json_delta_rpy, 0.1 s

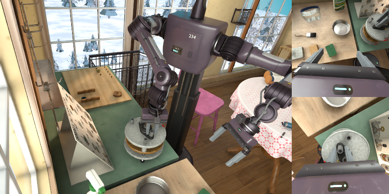R 511 96 172, 0 0 -100, 67 -74 0, 26. L 492 393 259, 44 -36 -83, -64 -77 0, 110. Base. Camera 1116 415 836, -70 -43 -57, -59 80 11

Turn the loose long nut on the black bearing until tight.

{"right": {"position": {"x": 0.0, "y": -0.5, "z": -0.1}, "rotation": {"roll": 0.0, "pitch": 0.0, "yaw": 12.4}}}
